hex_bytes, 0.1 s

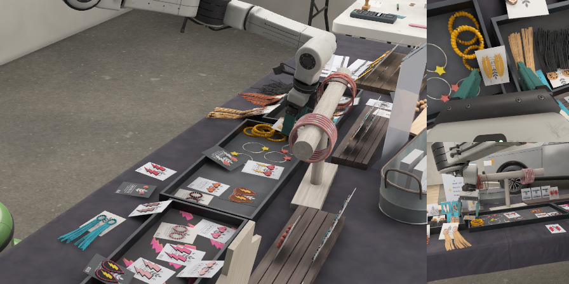R 268 776 1805, -10 96 26, 48 -18 86, 82. Camera 823, 2 43 90, 100 -6 0

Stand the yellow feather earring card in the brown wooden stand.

80081D82C80380980062F
